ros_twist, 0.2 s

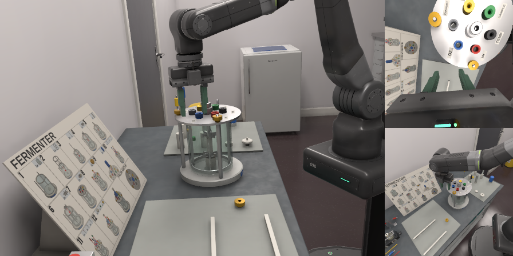R 577 -110 246, 0 0 -100, -97 23 0, 48. Base. Camera 985 719 512, -41 -85 -32, -89 46 -8

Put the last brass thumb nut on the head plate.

twist: {linear: {x: -0.016, y: 0.191, z: -0.133}, angular: {x: -0.01, y: 0.00, z: 1.04}}
gripper: {position: 0.048}
cmd_vel: {linear: {x: 0.000, y: 0.000}, angular: {z: 0.00}}
